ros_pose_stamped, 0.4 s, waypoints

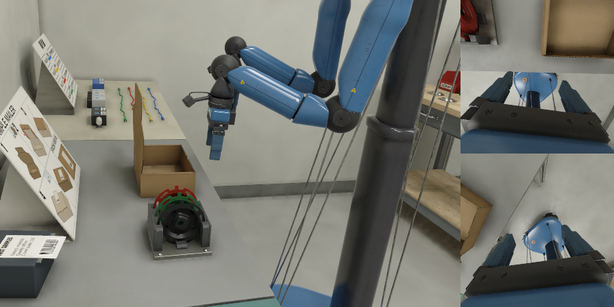R 371 -248 170, 7 -1 -100, -54 -84 -3, 94. L 437 90 154, 6 -2 -100, 3 -100 2, 94. Base. Camera 547 1217 567, -13 -93 -35, -99 11 9
right_pose: {position: {x: 0.3711, y: -0.2477, z: 0.1697}, orientation: {x: -0.958, y: 0.283, z: -0.035, w: 0.007}}
right_gripper: {position: 0.0940}
left_pose: {position: {x: 0.4370, y: 0.0901, z: 0.1536}, orientation: {x: 0.999, y: 0.014, z: 0.031, w: 0.012}}
left_gripper: {position: 0.0940}
base: {forward: 0.0000, left: 0.0000, turn_left: 0.000}

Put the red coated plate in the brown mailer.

right_pose: {position: {x: 0.3809, y: -0.2486, z: 0.1655}, orientation: {x: -0.959, y: 0.283, z: -0.030, w: 0.006}}
left_pose: {position: {x: 0.4465, y: 0.0892, z: 0.1489}, orientation: {x: 0.999, y: 0.014, z: 0.026, w: 0.012}}
base: {forward: 0.0026, left: -0.0001, turn_left: -0.002}
